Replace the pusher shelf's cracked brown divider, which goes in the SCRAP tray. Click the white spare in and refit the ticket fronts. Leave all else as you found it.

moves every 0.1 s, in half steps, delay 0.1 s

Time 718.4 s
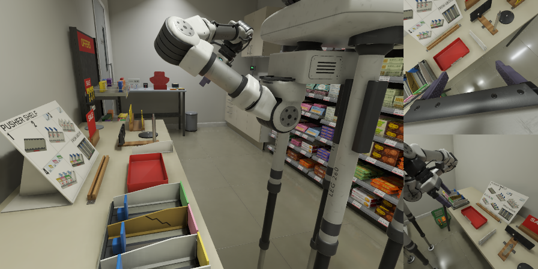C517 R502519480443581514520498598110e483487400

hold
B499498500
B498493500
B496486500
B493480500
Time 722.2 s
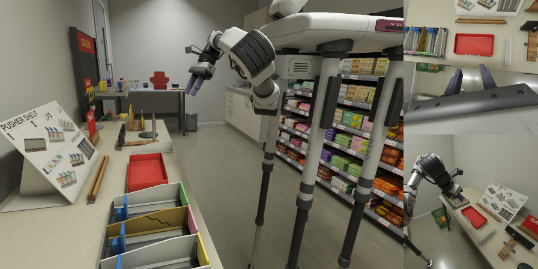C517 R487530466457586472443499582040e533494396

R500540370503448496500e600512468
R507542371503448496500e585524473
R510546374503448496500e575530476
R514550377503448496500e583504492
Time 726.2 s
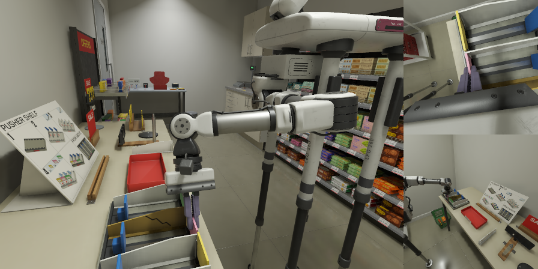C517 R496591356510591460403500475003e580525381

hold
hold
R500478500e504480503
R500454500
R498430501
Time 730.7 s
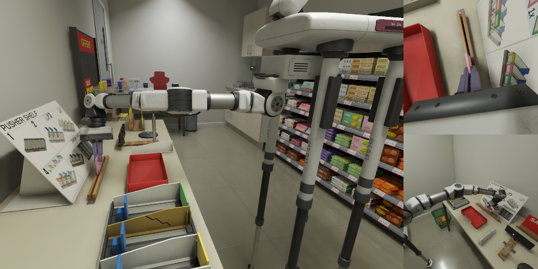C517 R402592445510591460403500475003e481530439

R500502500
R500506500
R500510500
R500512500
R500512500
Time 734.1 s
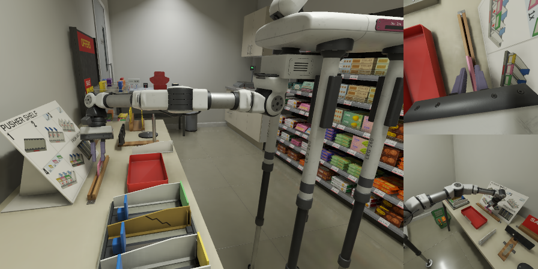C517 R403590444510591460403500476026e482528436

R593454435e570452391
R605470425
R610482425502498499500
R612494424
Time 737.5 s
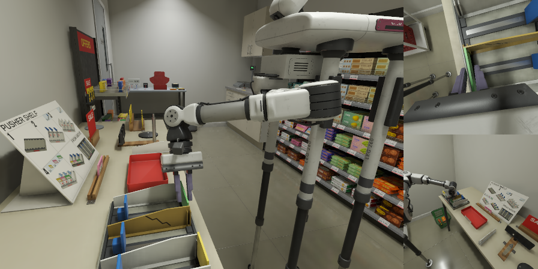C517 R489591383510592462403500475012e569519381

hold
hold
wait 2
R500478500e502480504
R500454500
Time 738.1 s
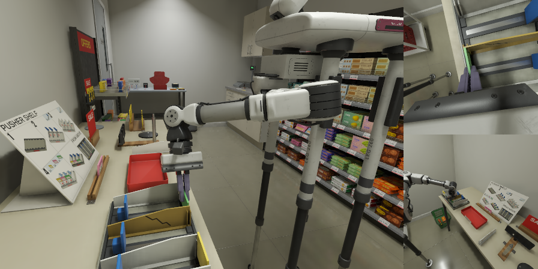C517 R489591383510592462403500475003e569519381

R498430501
R493422504
R471428517
R446444534e441472507
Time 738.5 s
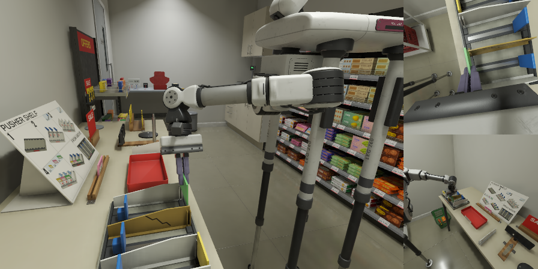C517 R487575384510592462403500474003e568511383

R417462549e409478510
R399476558e385490516
R389492560e378500521
R387504559e378508528
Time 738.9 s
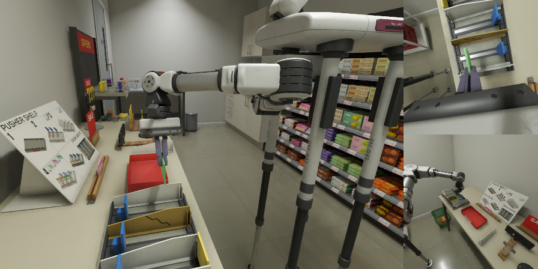C517 R470569394511592462403501474003e552508385

R387516557e383516534
R387526552e384528541
R387538548e389534547
R387546543e395534555
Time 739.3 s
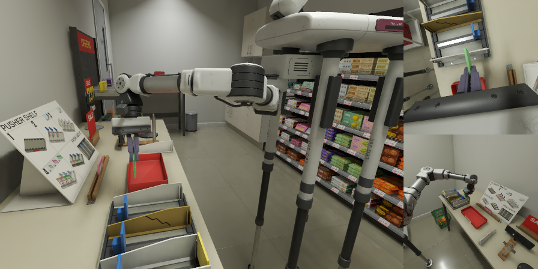C517 R446573406511592462403501474003e527511392

R389554538
R390556531
R395556528
R406550523
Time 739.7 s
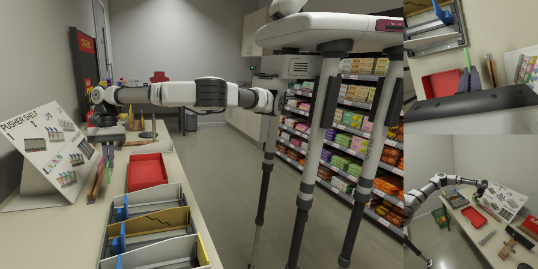C517 R423584414511592462403501474003e505520405

R428538516e445526564
R448526508
R472512503
hold
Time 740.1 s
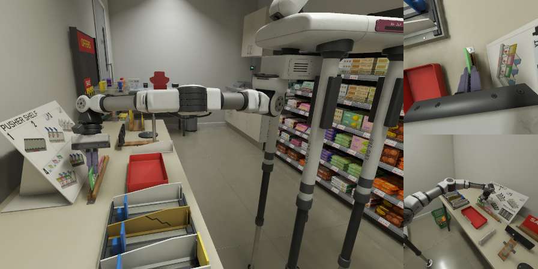C517 R409591417511592461403500474003e492526419

hold
hold
R498506501
R498512501502500499500
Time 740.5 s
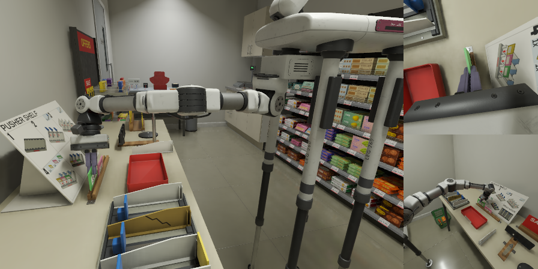C517 R409592417510592461403500474003e491527420

R500516500
R500516500
R500518500
R500518500
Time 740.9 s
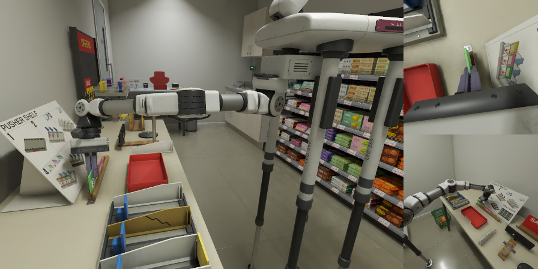C517 R409595417511592462403501475003e491529420

R500516500
R499514498
hold
hold
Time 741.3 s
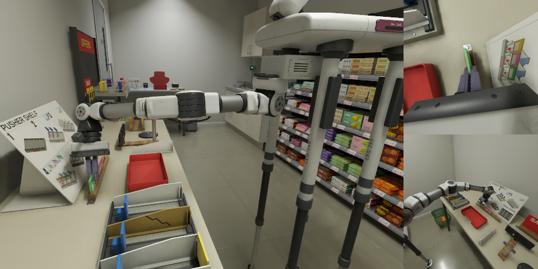C517 R409598417511592462403501475003e491531420

R500500500
hold
R500500500500500500515
hold
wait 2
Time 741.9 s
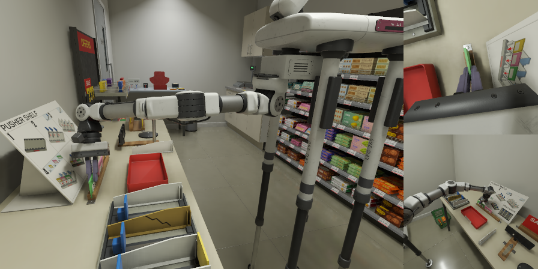C517 R409598417511592462403501475013e491531420

hold
hold
R500476500500500500522
R501452497500504500500
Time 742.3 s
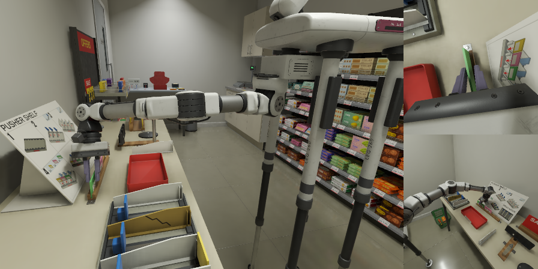C517 R409598417511592462403501475025e491531420

R512434485498516501500
R529432470498532501500e550446444
R551442445500546500500e583444416
R567456428500556500500e604456403
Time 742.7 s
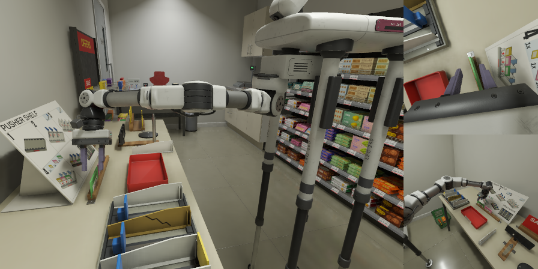C517 R413584413504592460400500491040e496523414

R574472420500562500500e621468403
R575482422500562500500e628474416
R577492426500562500500e631484427
R579496429500562500500e632496438
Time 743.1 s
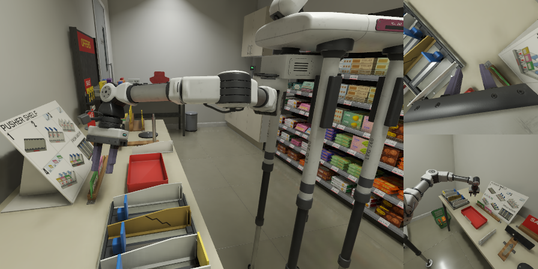C517 R430579395484591463408500540040e527515391

R579498429500562500500e638502449
R579500431500562500500e635506461
R581502430501562502500e638514471
R583504429501562502500
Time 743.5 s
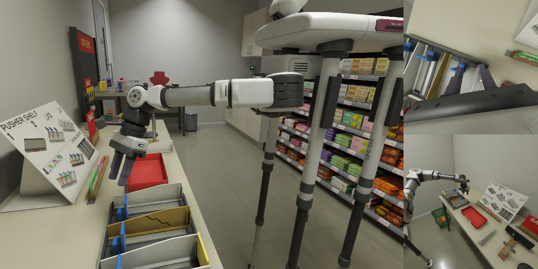C517 R447578380469591473435500576040e555516382

R584506431500560500500
R579508435500556500500
R563510448500544500500e575526502
R545510464500530500500
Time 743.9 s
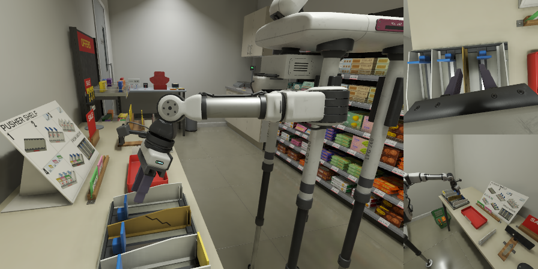C517 R462580368461591486465499594040e574522381

R522508482500516500500
R508504494
hold
hold
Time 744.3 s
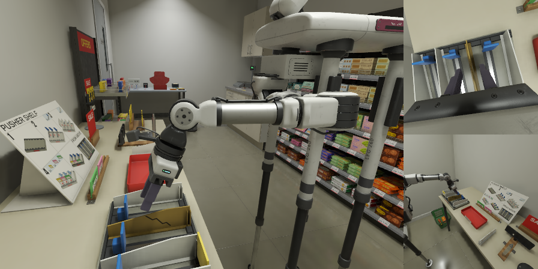C517 R466581365459591490475499597040e580525381

R500520500
R502542499
R500558500
R499562498e499524498
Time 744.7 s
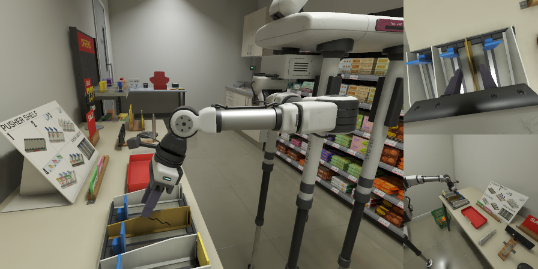C517 R466586364460591490475499597040e580527381

R500552500e497516499
R502536499e497516499
R500518500
hold
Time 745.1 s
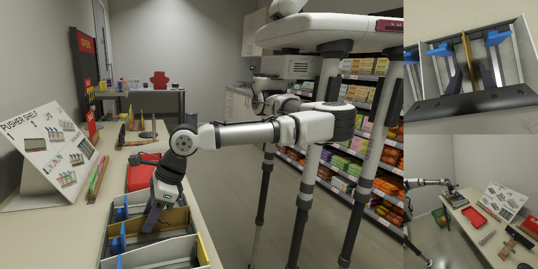C517 R466596364460591490475499597040e580532381

hold
R500500500
R500500500499500498460
hold
hold
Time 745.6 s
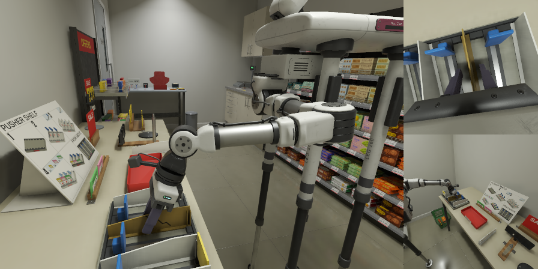C517 R466596364460591490475500597040e579532381

hold
hold
hold
hold
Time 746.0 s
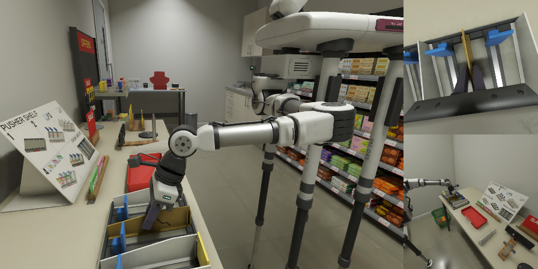C517 R466596364460591490475500597006e579532381

hold
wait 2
R502492499
R502486499
R502482499
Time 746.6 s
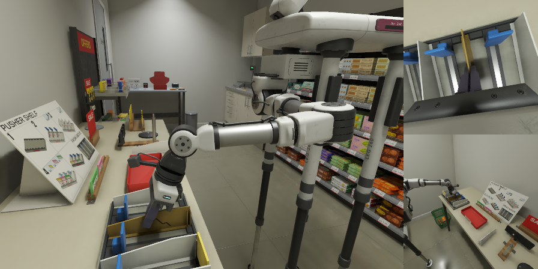C517 R466596365460591490475500597002e580532381

R500478500
R498472501
R498470501
R500480500
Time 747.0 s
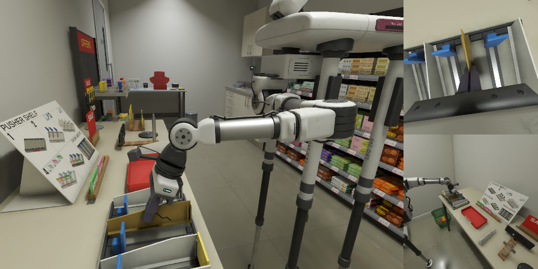C517 R466591364460591490475500597002e580530381

hold
hold
hold
R498478501
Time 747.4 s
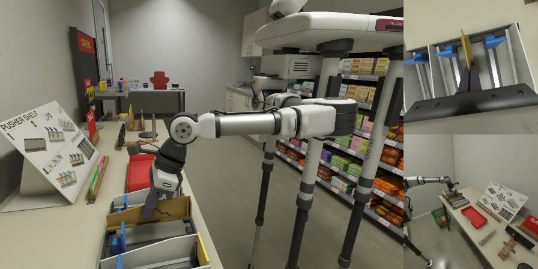C517 R466589364460591490475500597002e580528381

R499454503500498500500e504474503
R497432513500492500500e500454504
R492422529500482500500e489444505
R482430558500466500500e474438506
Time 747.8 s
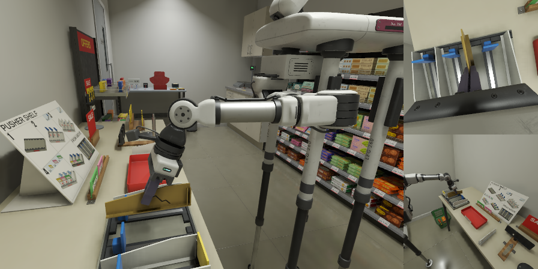C517 R466578366461591488471500596002e580524381

R474450582499454498500e459436507
R468476597499446498500e435442508
R464496603502442499500e415452509
R464512603502442499500e401462512
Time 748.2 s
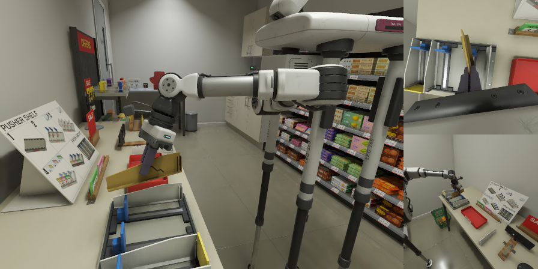C517 R461569383467591476441500581002e572511383

R466520602502442499500
R468526601502440499500
R472530599502440499500
R474532600500440500500e379498536
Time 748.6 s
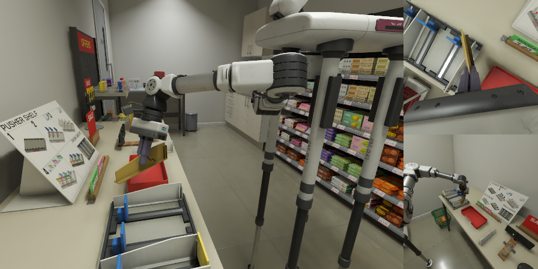C517 R453575407482592465410500544002e543505387

R475534602500442500500e380506542
R479536605502442499500e385518547
R482540607502442499500e391530550
R488540605502446499500e402530554
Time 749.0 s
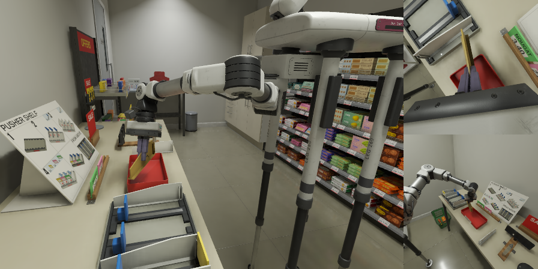C517 R449581426497592461400500509002e525507394

R490536597500452500500e420530549
R495528574501464502500e440524541
R497520553501476502500
R498510528503486501500
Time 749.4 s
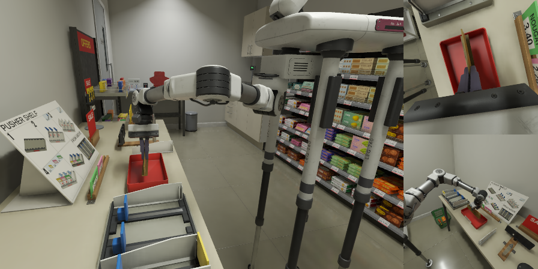C517 R447588444508592462402500478002e507513405

hold
R500500500
hold
R500502500
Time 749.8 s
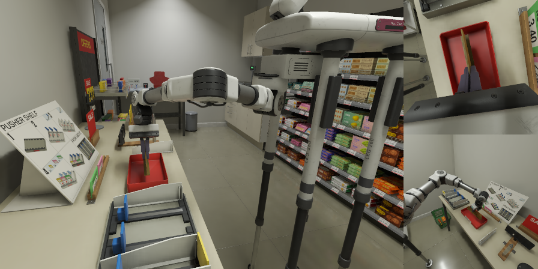C517 R448589447510593463403500474002e505514406

R500520500
R500540500499500498500
R497550499
R498546501
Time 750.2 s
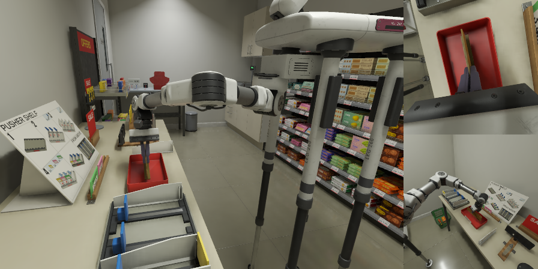C517 R448595447511592463403501474002e504517406

R500534500e495512503
R500520500
R500508500
hold
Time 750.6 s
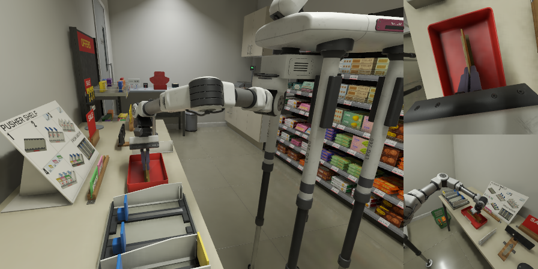C517 R447601447511592463403501474002e503520407

hold
hold
R500502500501500502515
hold
hold
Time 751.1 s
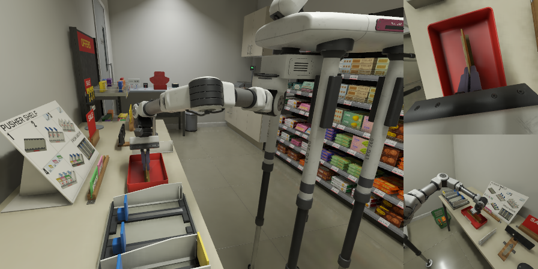C517 R448601447510592462403500474002e503520407

R498502501502500499500
R500500500
hold
hold
hold
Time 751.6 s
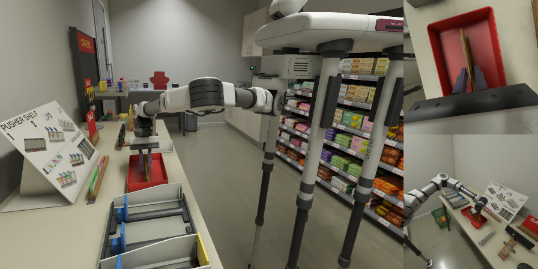C517 R448601447510592463403500474017e503521407

R500478500500500500523
R499452503500502500500
R497432508500510500500
R496428520500522500500e505460506
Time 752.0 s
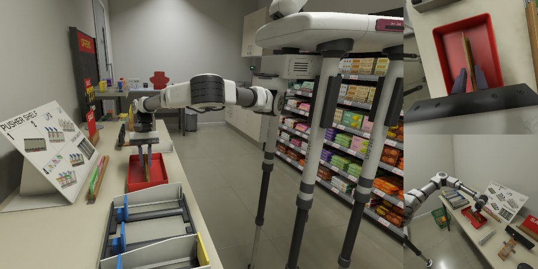C517 R447595447510592463403500476027e503518407

R493440544500538500500e496460518
R489456566497552499500e483468529
R484474580497558499500e474482533
R481488581500560500500e472492534
